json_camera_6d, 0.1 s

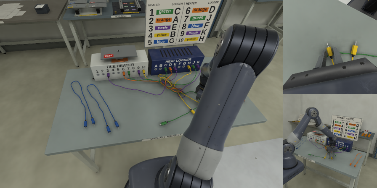R 342 56 779, 13 72 68, -63 59 -50, 25. Base. Head -9 50. Camera 648, 1 -64 -77
{"arm": {"position": [0.342, 0.056, 0.779], "rotation": [0.763, 0.365, -0.533, -0.633, 0.589, -0.502], "gripper": 0.025}, "base": [0.000, 0.000, 0.000], "head": [-0.151, 0.879]}

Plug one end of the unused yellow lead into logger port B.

{"arm": {"position": [0.342, 0.056, 0.780], "rotation": [0.763, 0.365, -0.534, -0.633, 0.590, -0.501], "gripper": 0.000}, "base": [0.000, 0.000, 0.000], "head": [-0.151, 0.879]}
